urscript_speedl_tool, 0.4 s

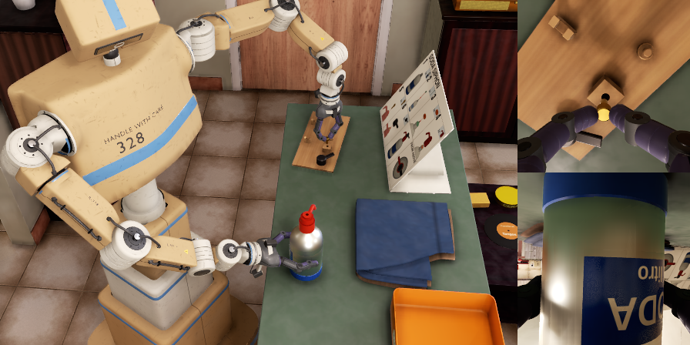R 82 1245 1013, 88 34 33, -35 0 94, 79, tips 0 -49 145, 0 46 146. L 182 1256 1499, 0 100 0, 89 0 46, 8, tips 0 12 146, 0 -12 146. Base. Camera 1326, -2 69 73, 100 4 0

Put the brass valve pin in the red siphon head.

speedl(in_tool([0.000, 0.000, 0.000, 0.00, 0.00, 0.00]), a=5) # right
rq_move(126) # right
set_thumb([0.000, 0.000, 0.000]) # right
set_index([0.000, 0.000, 0.000]) # right
speedl(in_tool([-0.094, -0.075, -0.157, 0.00, 0.00, 0.00]), a=5) # left
rq_move(255) # left
set_thumb([0.000, 0.000, 0.000]) # left
set_index([0.000, 0.000, 0.000]) # left
set_base([0.000, 0.000, 0.000])
